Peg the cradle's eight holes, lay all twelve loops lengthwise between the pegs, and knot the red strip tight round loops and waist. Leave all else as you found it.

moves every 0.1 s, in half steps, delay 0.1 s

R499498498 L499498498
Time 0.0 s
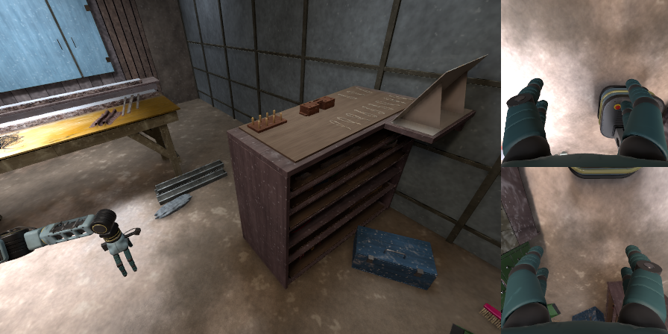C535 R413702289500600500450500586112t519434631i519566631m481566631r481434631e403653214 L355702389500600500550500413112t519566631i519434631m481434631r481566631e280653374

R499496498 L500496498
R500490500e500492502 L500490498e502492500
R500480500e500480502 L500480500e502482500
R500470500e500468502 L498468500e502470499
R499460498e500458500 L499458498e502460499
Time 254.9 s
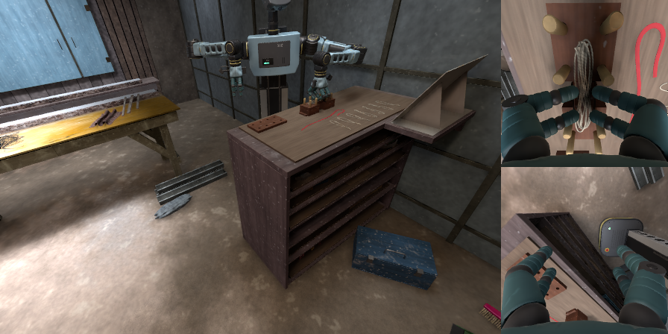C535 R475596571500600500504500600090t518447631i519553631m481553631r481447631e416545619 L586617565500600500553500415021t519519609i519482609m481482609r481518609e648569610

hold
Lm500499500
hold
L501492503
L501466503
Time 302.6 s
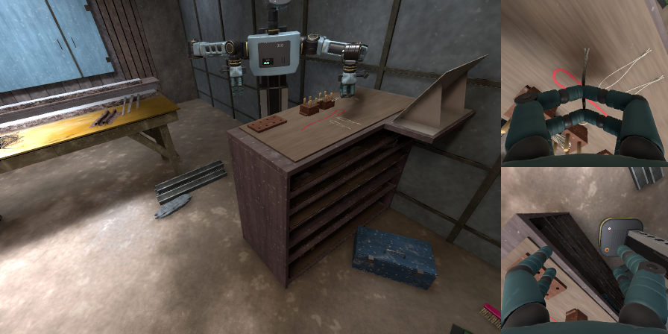C535 R475596571500600500504500600090t518447631i519553631m481553631r481447631e416545619 L613608541500600499492499400000t519503610i519494610m481495610r481504610e647566609

L439478556502430501500e506492506
L429486564502446501500e504500505
L423498570502456501500e498506499
L419506576502462501500e498510499
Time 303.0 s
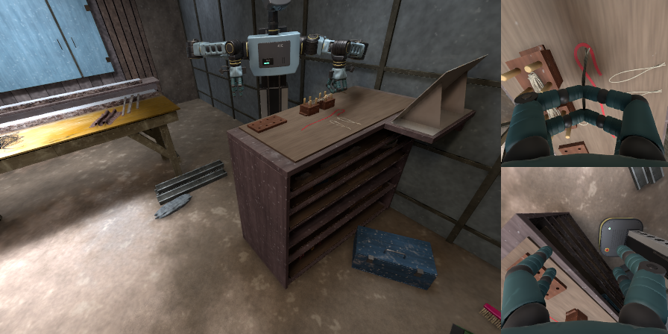C535 R475596571500600500504500600090t518447631i519553631m481553631r481447631e416545619 L602604551501600499531499405000t519503610i519494610m481495610r481504610e649564610

L416512577502464501500
L421514573502466501500
L444512552502476501500
L470506528
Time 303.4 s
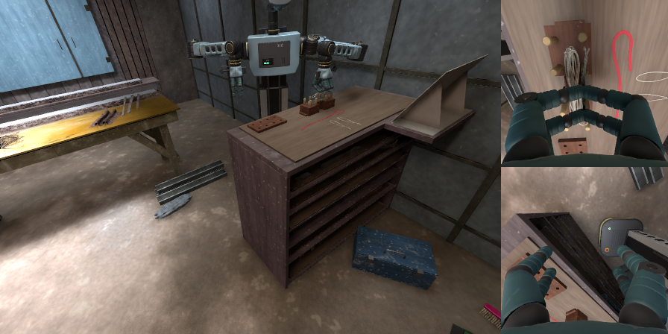C535 R475596571500600500504500600090t518447631i519553631m481553631r481447631e416545619 L588606564501600499551499414000t519503610i519494610m481495610r481504610e648566609

hold
hold
hold
L501520503
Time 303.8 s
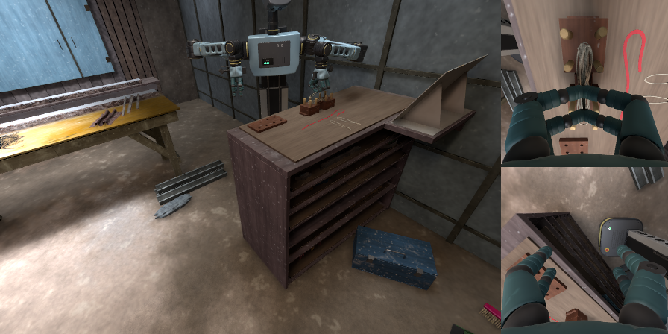C535 R475596571500600500504500600090t518447631i519553631m481553631r481447631e416545619 L586607565501600500554500416000t519503610i519494610m481495610r481504610e647567608

L501538503
L501552503
L502550504i500521479m500520479r500480479
L501536503t500494491i500513486m500513486r500488486
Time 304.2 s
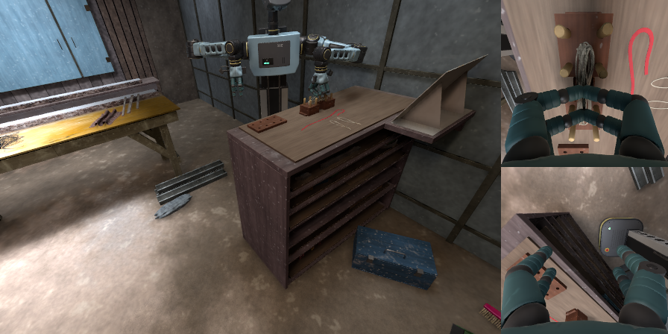C535 R475596571500600500504500600090t518447631i519553631m481553631r481447631e416545619 L586613565500600500554500416000t519503610i519494610m481495610r481504610e648568609

Lt500509498i500496496m500495496r500506496
Lt500519500i500483500m500481500r500519500
L501500503t500518502i500480502m500480501r500520501
Lt500514502i500485502
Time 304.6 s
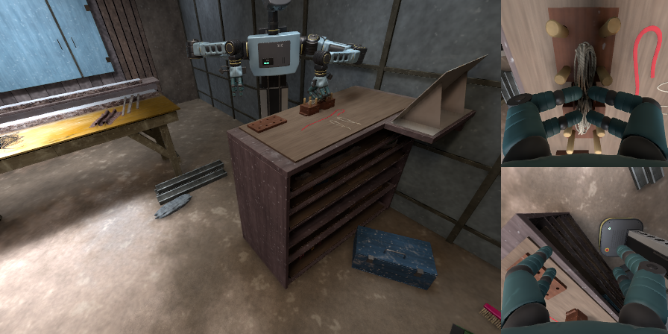C535 R475596571500600500504500600090t518447631i519553631m481553631r481447631e416545619 L586616566500600500554500416013t519516609i519486608m481486608r481514608e648570610

hold
hold
Li500499500
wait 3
L499494502
L499468502
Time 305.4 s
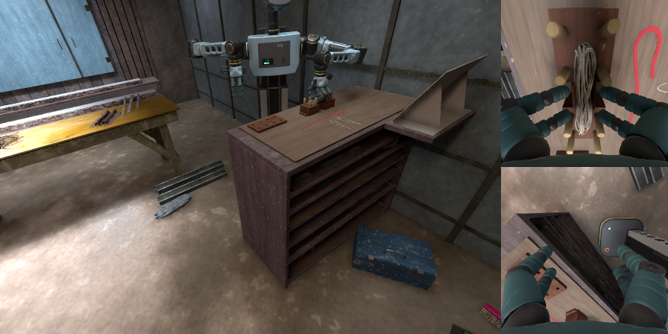C535 R475596571500600500504500600090t518447631i519553631m481553631r481447631e416545619 L586617566500600500554500416034t519525610i519475609m481475609r481525609e648570610

L503442495500504500500
L522438464500524500500
L545454429500546500500
L558474404500562500500
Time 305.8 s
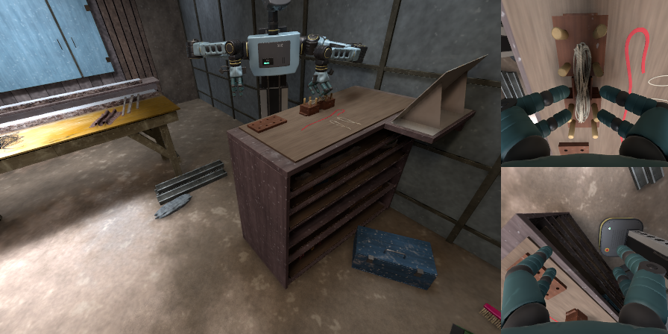C535 R475596571500600500504500600090t518447631i519553631m481553631r481447631e416545619 L587609564500600500550500413034t519525610i519475609m481475609r481525609e648568609

L561490399500570500500
L557506406498576499500
L553518415497580501500
L549528422496584500500
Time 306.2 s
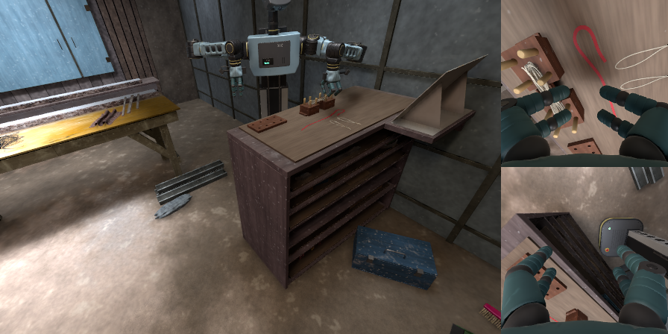C535 R475596571500600500504500600090t518447631i519553631m481553631r481447631e416545619 L597606547500600501512501401034t519525610i519475609m481475609r481525609e645567605

L548532424496586500500
L546536423497586498500
L546538423498586499500
L546538423497586498500
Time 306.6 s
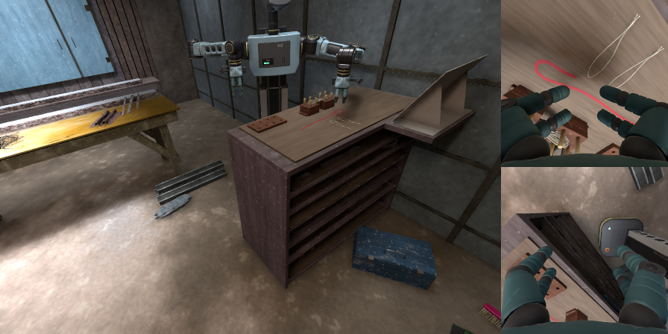C535 R475596571500600500504500600090t518447631i519553631m481553631r481447631e415545619 L606611533499600501462500407034t519525610i519475609m481475609r481525609e641567600

L546536427497582498500
L532524449497558498500
L518512476
hold
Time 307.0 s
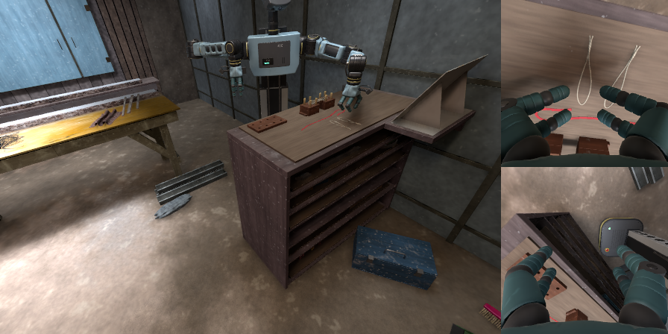C535 R475596571500600500504500600090t518447631i519553631m481553631r481447631e415545619 L613618520499600501424500435034t519525610i519475609m481475609r481525609e633567594

hold
hold
L500520500498504499500
L500540496500506500500
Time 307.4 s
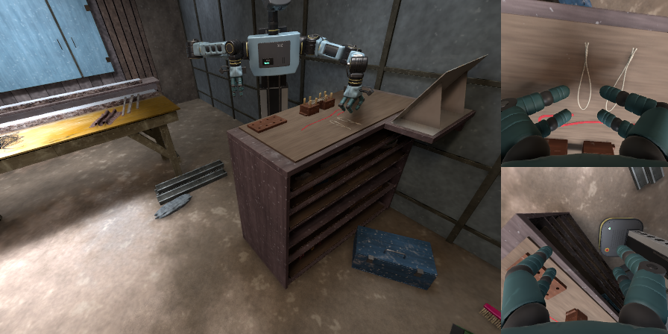C535 R475596571500600500504500600090t518447631i519553631m481553631r481447631e415545619 L614618519500600500422500438034t519525610i519475609m481475609r481525609e633567594

L502554494500508500500
L502554497500506500500
L503550499
L502544501t500496499i500505500m500505500r500495500
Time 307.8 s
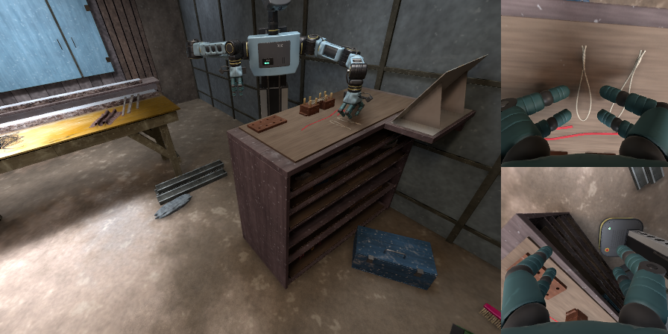C535 R475596571500600500504500600090t518447631i519553631m481553631r481447631e415545619 L614626518500600501419500441034t519525610i519475609m481475609r481525609e631570593

L501530503
Lt500496500
Lt500495500i500505500m500505500r500495500
Lt500495500i500505500m500505500r500495500
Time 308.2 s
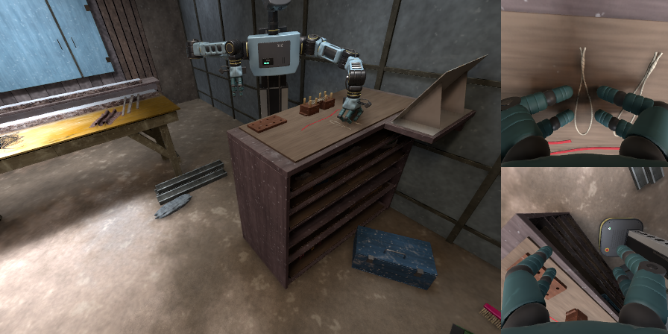C535 R475596571500600500504500600090t518447631i519553631m481553631r481447631e415545619 L614632518500600500419500441026t519522609i519479609m481479609r481521609e630572593

Lt500495500i500505500m500505500r500495500
Lt500495500i500505500m500505500r500495500
Lt500495500i500505500m500505500r500495500
Lt500495500i500505500m500505500r500495500
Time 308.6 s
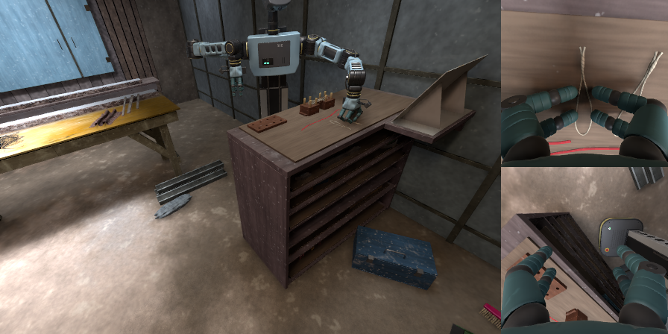C535 R475596571500600500504500600090t518447631i519553631m481553631r481447631e416545619 L614632518500600500419500442014t519515609i519485609m481485609r481515609e630572593

Lt500495500i500505500m500505500r500495500
Lt500495500i500505500m500505500r500495500
Lt500495501i500505501m500504501r500496501
Lt500496501i500504501m500504501r500496501
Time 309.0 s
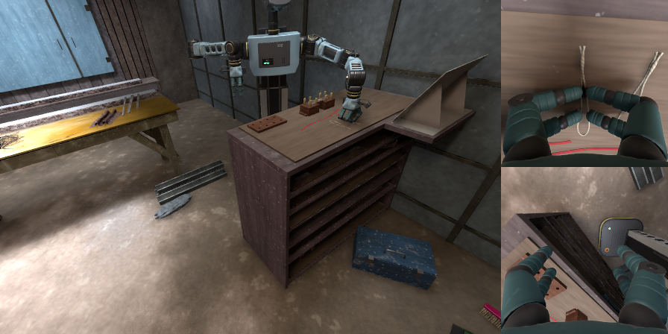C535 R475596571500600500504500600090t518447631i519553631m481553631r481447631e416545619 L614632518500600500419500442002t519509609i519491609m481490609r481510608e630572593

Lt500495500i500505500m500505500r500496500
Lt500495500i500505500m500505500r500495500
Lt500495500i500505500m500505500r500495500
Lt500495499i500506499m500506499r500494499
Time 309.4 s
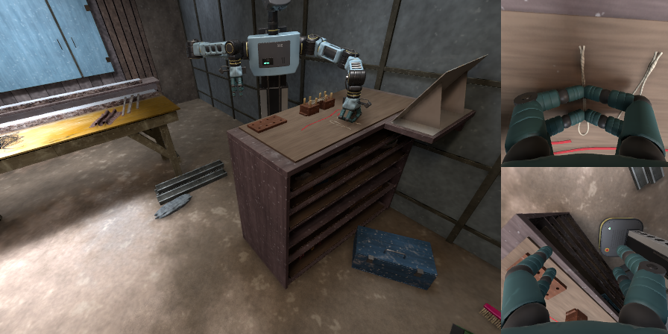C535 R475596571500600500504500600090t518447631i519553631m481553631r481447631e415545619 L614632518500600500419500441000t519505610i519493610m481494610r481506610e631572593

Lt500497498i500505498m500504498r500496498
Lt500493493i500511491m500510491r500490491
Lt500488488i500518483m500517483r500483483
Lt500485485i500522477m500521477r500479477
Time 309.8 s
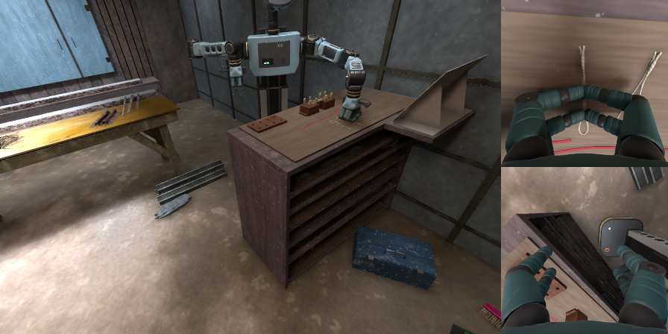C535 R475596571500600500504500600090t518447631i519553631m481553631r481447631e416545619 L614632518500600500419500441000t519504610i519494610m481495610r481505610e630572593

hold
hold
Lr500480479
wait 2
L499496502
L497464505500502500500
L494430510500496500500
L488414523499474502500
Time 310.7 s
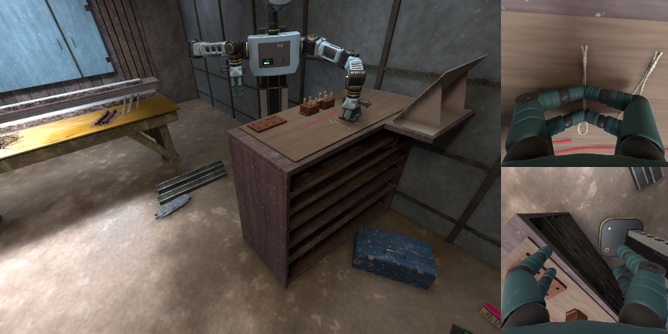C535 R475596571500600500504500600090t518447631i519553631m481553631r481447631e416545619 L614631518500600500419500442000t519504609i519494610m481495610r481505610e631572593

L480422539500446500500
L472436551500424500500
L467446560502412501500
L465450563502408501500
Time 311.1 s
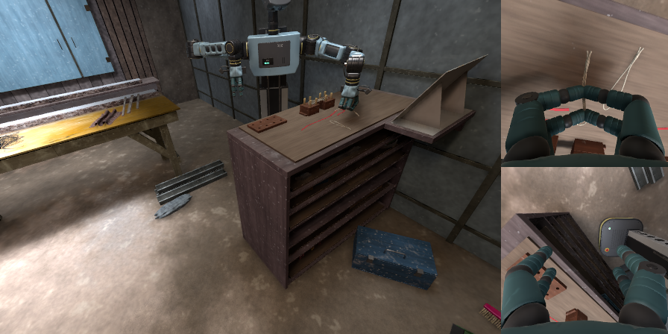C535 R475596571500600500504500600090t518447631i519553631m481553631r481447631e415545619 L611617523501600499436500423000t519504609i519494610m481495610r481505610e636568596

L464452565502408501500
L461454565502408501500
L459460569502410501500e520490520
L457468575502416501500
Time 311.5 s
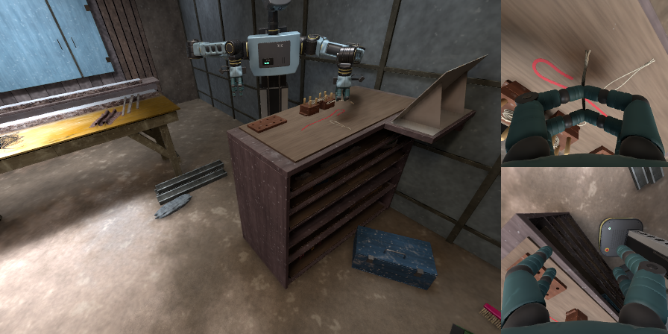C535 R475596571500600500504500600090t518447631i519553631m481553631r481447631e415545619 L605609534501600499486499401000t519504609i519494610m481495609r481505610e641567601

L452476583502426501500
L446490593502440501500m500520479
L441502600503452502500
L437512607503458502500
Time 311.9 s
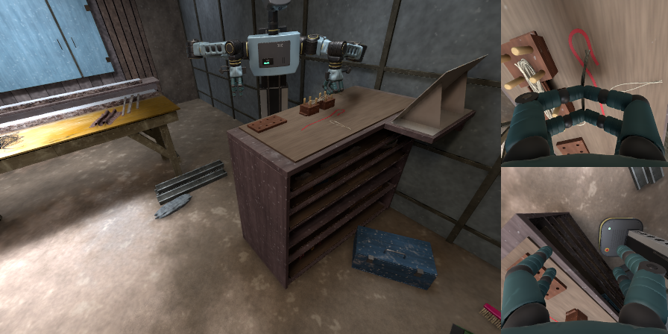C535 R475596571500600500504500600090t518447631i519553631m481553631r481447631e415545619 L597604548501600499531498405000t519504609i519494610m481495609r481505610e645566605

L440514602503462502500
L457512575502474501500
hold
hold
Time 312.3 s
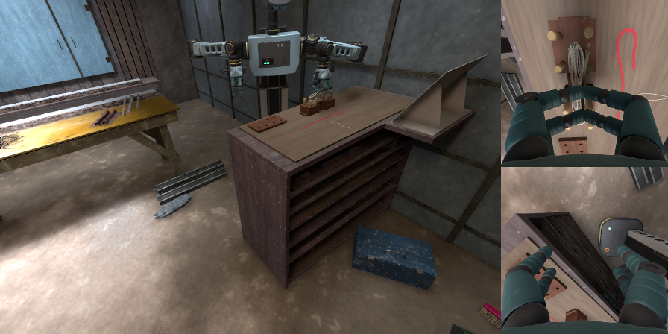C535 R475596571500600500504500600090t518447631i519553631m481553631r481447631e416545619 L587606564501600499552499414000t519504609i519494610m481495610r481505610e647567609

hold
hold
hold
L498518503
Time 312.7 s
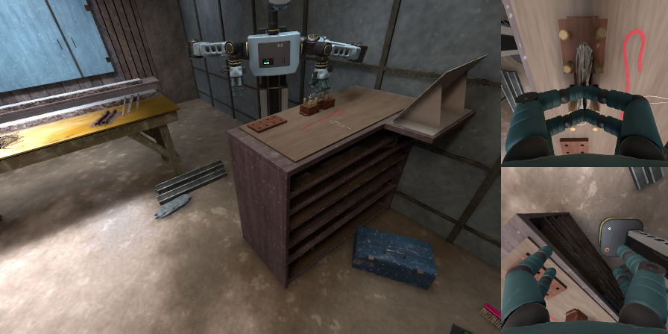C535 R475596571500600500504500600090t518447631i519553631m481553631r481447631e416545619 L586607565500600500553499415000t519504609i519494610m481495610r481505610e648567609

L497536501
L497552501
L497552501i500520479
L497536501t500493492i500513487m500512487r500488487
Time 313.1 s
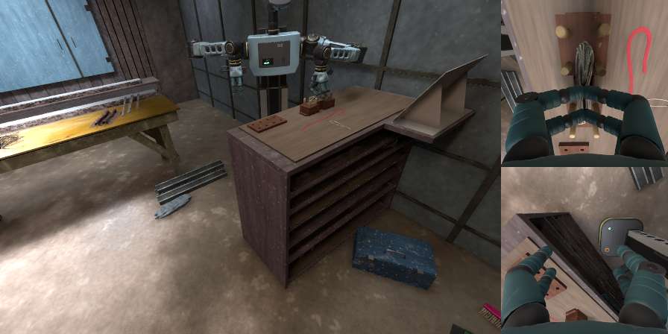C535 R475596571500600500504500600090t518447631i519553631m481553631r481447631e416545619 L586612565500600500553500415000t519504609i519494610m481495610r481505610e647569609

Lt500509499i500496497m500495497r500505497
Lt500520500i500482500m500481500r500519500
Lt500519501i500480501m500480501r500520501
Lt500513501
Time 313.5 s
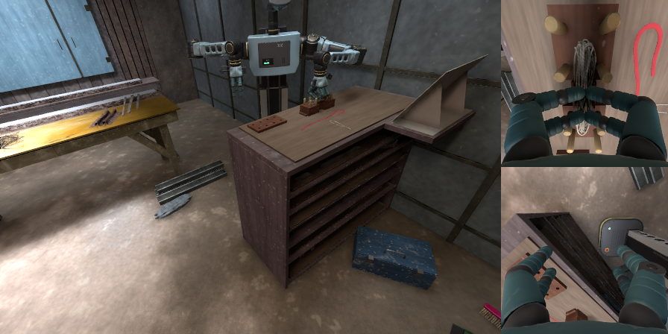C535 R475596571500600500504500600090t518447631i519553631m481553631r481447631e416545619 L586616565500600500553500415006t519512609i519490608m481490608r481510608e647570610

hold
hold
Li500499500r500501500
hold
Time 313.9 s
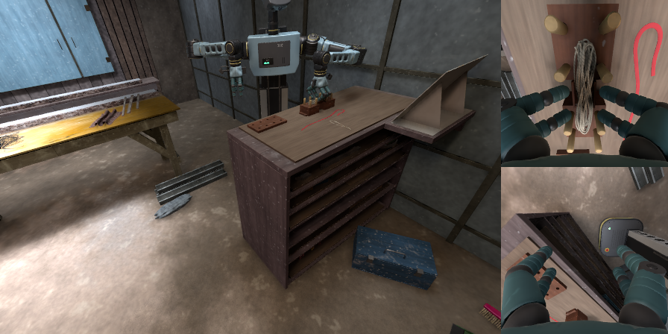C535 R475596571500600500504500600090t518447631i519553631m481553631r481447631e416545619 L586616565500600500553500415034t519525610i519475610m481475610r481525610e647570610

L501494503
L501470503
L503444495500502500500
L511440460500520500500
L520454420500542500500
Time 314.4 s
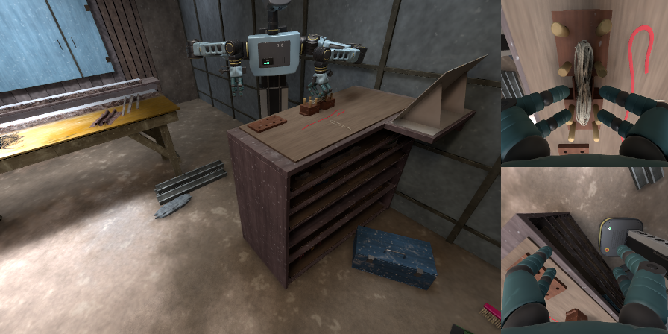C535 R475596571500600500504500600090t518447631i519553631m481553631r481447631e416545619 L586611565500600500552500415034t519525610i519475610m481475610r481525610e647569609

L527474394500560500500
L527488389500566500500
L525500400498572499500
L521510414498578499500
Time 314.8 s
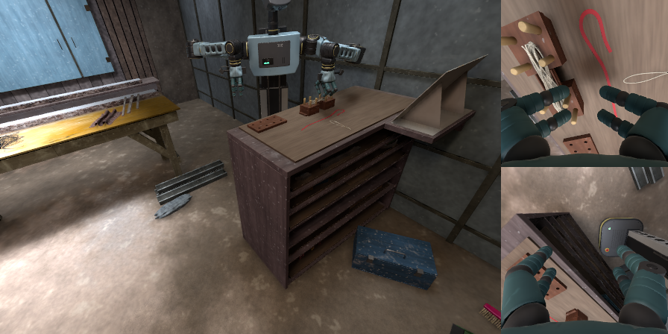C535 R475596571500600500504500600090t518447631i519553631m481553631r481447631e416545619 L590606547500600501521501402034t519525610i519475610m481475610r481525610e642568602

L520520423497584501500
L520526427497584501500
L520530427496584500500
L518530426496584500500
